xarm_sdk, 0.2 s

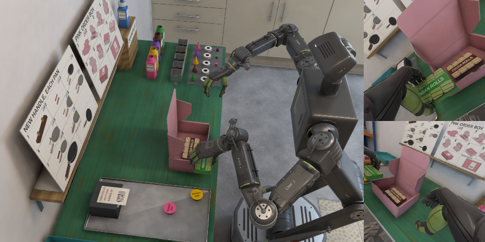R 437 -211 979, 10 40 -91, 93 30 23, 48, tips 15 15 124, 21 78 125, 4 79 125, -13 79 121, -28 81 109. L 457 156 938, 6 0 -100, -100 4 -6, 65, tips 16 -5 124, 21 -85 125, 4 -85 125, -13 -85 122, -27 -81 109. Base. Camera 452 1118 2160, 7 -69 -72, -99 -12 2
right.set_servo_cartesian([436.8, -211.4, 978.9, 165.7, -19.8, 112.7])
right.set_gripper_position(424)
right.move_thumb(15.0, 15.5, 124.3)
right.move_index(21.0, 78.2, 125.2)
right.move_middle(3.7, 78.6, 125.3)
right.move_ring(-12.9, 79.1, 121.2)
right.move_little(-27.8, 81.0, 109.1)
left.set_servo_cartesian([457.4, 155.6, 937.7, -176.5, 0.3, -92.5])
left.set_gripper_position(576)
left.move_thumb(15.8, -4.9, 124.4)
left.move_index(21.2, -84.9, 125.0)
left.move_middle(3.6, -85.0, 125.3)
left.move_ring(-12.7, -85.2, 121.5)
left.move_little(-27.3, -81.5, 108.9)
base.move(0.0, 0.0, 0.0)

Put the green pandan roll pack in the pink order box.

right.set_servo_cartesian([437.5, -212.0, 978.7, 165.7, -19.8, 112.7])
right.set_gripper_position(425)
right.move_thumb(14.7, 15.8, 124.5)
right.move_index(21.0, 78.0, 125.2)
right.move_middle(3.7, 78.7, 125.3)
right.move_ring(-12.9, 79.0, 121.2)
right.move_little(-27.8, 80.4, 109.1)
left.set_servo_cartesian([459.7, 87.3, 936.6, -176.9, 0.2, -92.7])
left.set_gripper_position(444)
left.move_thumb(15.7, -23.1, 123.4)
left.move_index(21.2, -75.5, 124.4)
left.move_middle(3.7, -78.6, 124.5)
left.move_ring(-12.6, -82.9, 121.5)
base.move(0.0, 0.1, 0.0)
